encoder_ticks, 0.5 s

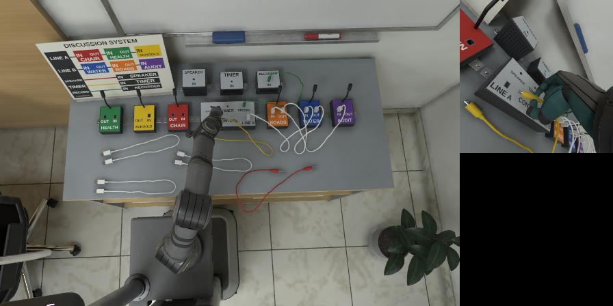R joints 40 23 28 113 106 -15 -124, 527 -144 94, 1 -20 -98, 98 -19 5, 1, tips 15 29 90, 16 47 91, 6 38 53. Torso joints 473. Base. Camera 117 -148 1280, 23 -3 -97, -4 -100 2
2505,2314,2366,3331,3259,1873,643,1,15,29,90,16,47,91,6,38,53,473,0,0,2048

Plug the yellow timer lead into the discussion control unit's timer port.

2340,2534,2329,3007,3185,1528,425,0,17,44,81,19,34,83,6,38,53,473,0,0,2048
